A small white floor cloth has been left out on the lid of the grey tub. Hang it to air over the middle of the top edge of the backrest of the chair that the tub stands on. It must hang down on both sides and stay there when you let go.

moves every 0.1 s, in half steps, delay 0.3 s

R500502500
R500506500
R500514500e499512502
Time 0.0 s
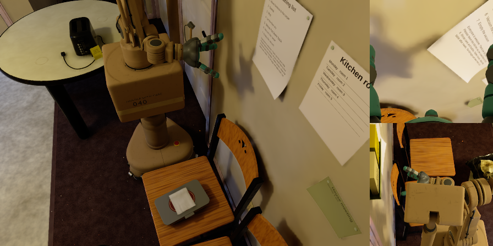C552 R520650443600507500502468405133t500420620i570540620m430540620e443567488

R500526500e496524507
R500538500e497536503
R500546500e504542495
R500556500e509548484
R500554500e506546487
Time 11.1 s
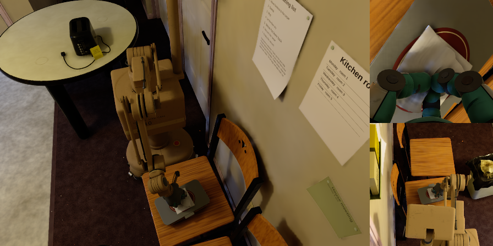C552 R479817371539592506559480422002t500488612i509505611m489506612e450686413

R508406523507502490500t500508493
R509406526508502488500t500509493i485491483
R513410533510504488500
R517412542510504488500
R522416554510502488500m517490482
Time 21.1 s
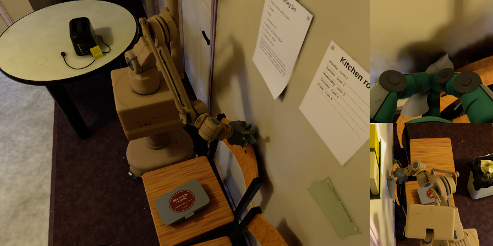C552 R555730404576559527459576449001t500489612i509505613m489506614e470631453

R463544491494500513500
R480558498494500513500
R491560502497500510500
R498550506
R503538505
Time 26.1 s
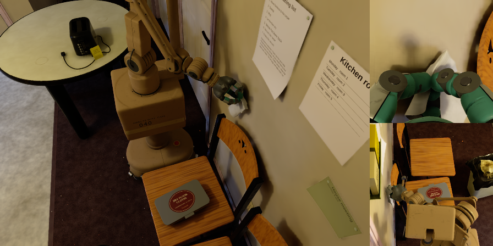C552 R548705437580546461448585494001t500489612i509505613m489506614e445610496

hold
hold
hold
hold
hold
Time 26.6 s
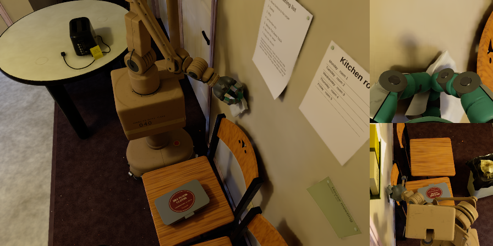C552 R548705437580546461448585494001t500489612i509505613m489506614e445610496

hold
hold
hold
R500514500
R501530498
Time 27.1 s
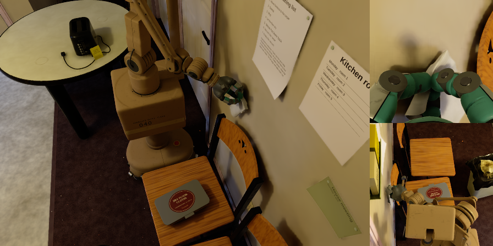C552 R548705437580546461448585494001t500489612i509505613m489506614e445610496

R502548492
R503560488502500501500
R507564477
R510560465503500503500
R512550451503498505500
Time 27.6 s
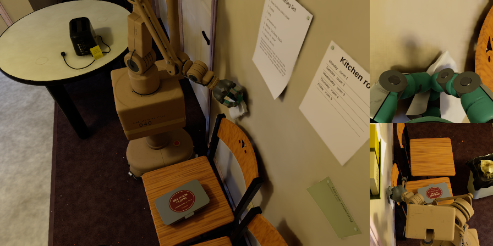C552 R548710436580545461449586494001t500489612i509505613m489506614e452611491

R514540444503498505500
R516530438503498505500
R516524436503498505500
R516516436501498504500
R519510435
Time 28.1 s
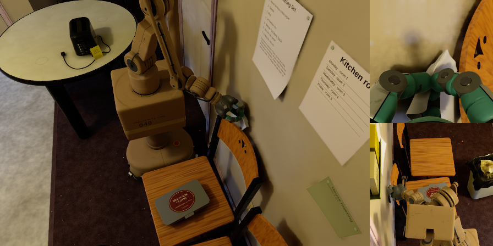C552 R551725426580548463447585495001t500489612i509505613m489506614e468619476

R519506435501500502500
R514506437501498502500
R496510447498494506500
R477514456497490510500
R469522470496488513500
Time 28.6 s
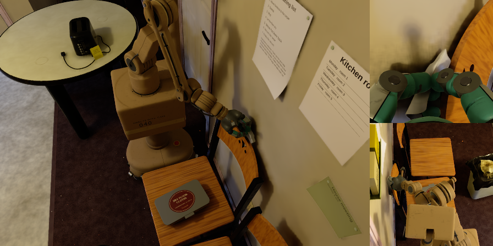C552 R556728408579551465444583495001t500489612i509505613m489506614e472624467

R468532482494486515500
R475542493494486515500
R482546499496486515500
R491540504496488513500
R498530506497492510500
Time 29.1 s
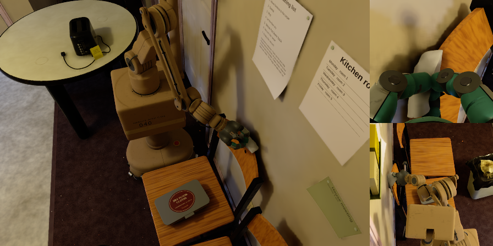C552 R551733398577558471437577487001t500489612i509505613m489506614e470626460

R501518504498496506500
hold
hold
hold
hold
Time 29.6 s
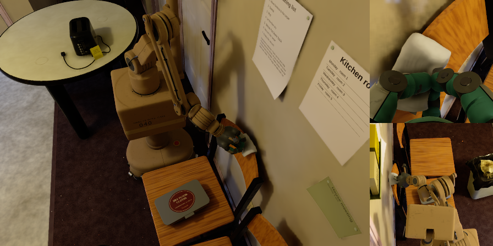C552 R549742399573564476432570479001t500489612i509505613m489506614e473630456

hold
hold
hold
hold
hold
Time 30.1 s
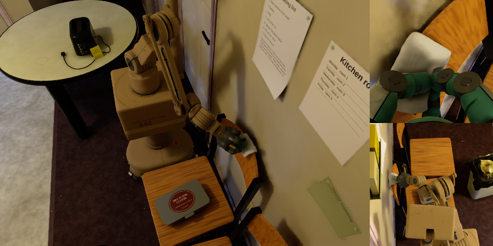C552 R548742399573564476431570479001t500489612i509505613m489506614e473630456

R487500501496494501500
R476500504491486502500
R473506507488478505500
R481512507486472506500
R493520509488474505500
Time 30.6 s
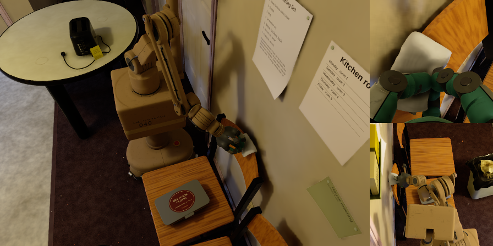C552 R548742399573564476432569477001t500489612i509505613m489506614e472630456

R502524509490480505500
R505516505495488503500
R501506502
hold
hold
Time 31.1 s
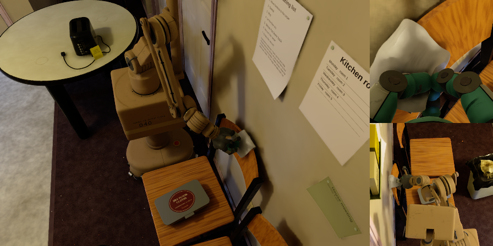C552 R544745401574565485436562455001t500490612i509505613m489506614e471632453

hold
R500502500
hold
Rt500501498i492495491m510494489
Rt500487504i508505502m494503501
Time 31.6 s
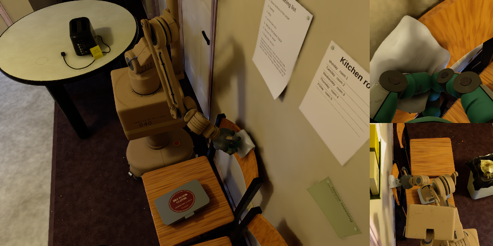C552 R544746401574565486437562454001t500490612i509505613m489506614e472632453

Rt500479507i520512507m482511506
Rt500476507i523513507m479512506
hold
Ri510506502m490506502
Rm496502501
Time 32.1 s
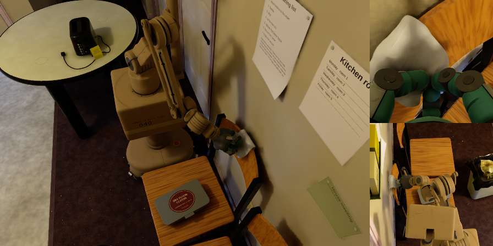C552 R544746401574565486437562454012t500481615i513507614m486508614e472632453

R498500499i502501500m498501500
R488496499t500496500i504502500m496502500
R475490499
R463484500
R450478500
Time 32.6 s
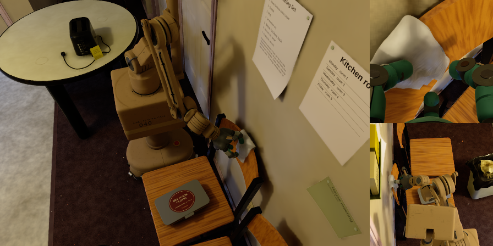C552 R544746401574565486437562454050t500464620i531518619m469518620e472632453

R438468499
R430462499
R427462500
R431464501
R448472500
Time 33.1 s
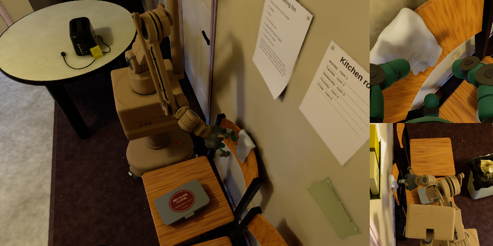C552 R533740400574565486437562454058t500460620i534520619m466520619e464627455

R466484501
R485494500
hold
hold
hold
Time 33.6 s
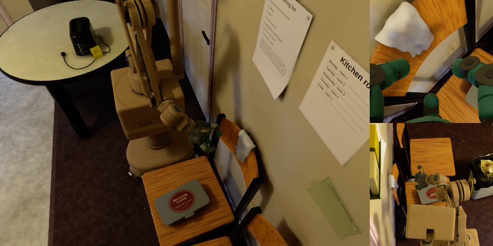C552 R517731401574565486437562454058t500460620i534520619m466520619e453620462

hold
hold
hold
hold
hold
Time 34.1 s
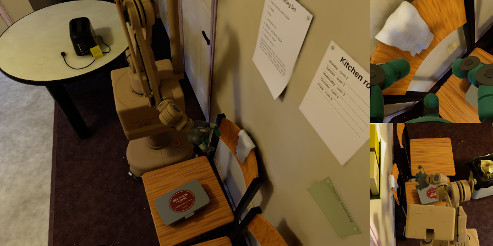C552 R517731401574565486437562454058t500460620i534520619m466520619e453619463

hold
hold
R500502500
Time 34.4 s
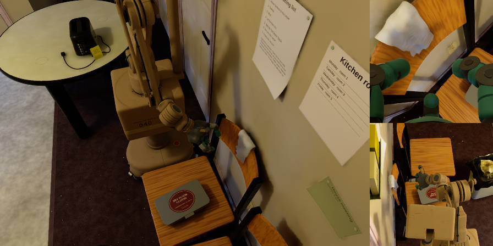C552 R517731401574565486437562454058t500460620i534520619m466520619e453619463

done
